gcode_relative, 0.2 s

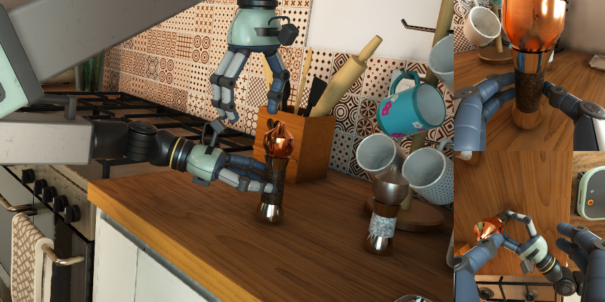R 689 -88 1118, 10 1 -99, -99 5 -10, 71, tips 0 -44 146, 12 44 146, -12 44 146. L 775 -69 977, 64 -75 -17, -76 -65 0, 30, tips 0 23 145, 12 -24 146, -12 -24 146. Camera 187 -589 1225, 66 71 -25, 75 -65 11

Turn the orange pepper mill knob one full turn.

T1 G91 G1 X0.0 Y0.0 Z0.0 A0.0 B0.0 C0.0 S71.5
T2 G91 G1 X-29.2 Y-3.9 Z1.0 A0.0 B0.0 C0.0 S15.4
